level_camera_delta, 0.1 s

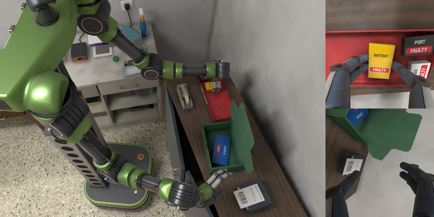R 209 1099 304, 80 35 49, 10 -88 46, 89, tips 0 -54 146, 12 53 146, -12 53 146. L 252 1313 921, 0 100 0, -11 0 99, 49, tips 0 34 145, 12 -32 147, -12 -32 147. Base. Camera 2307, -2 86 51, 100 3 0

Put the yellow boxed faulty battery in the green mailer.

R500500500500500500501t500500500i500500500m500500500 L500499500500500500484t500487497i500507498m500508498 B500500500
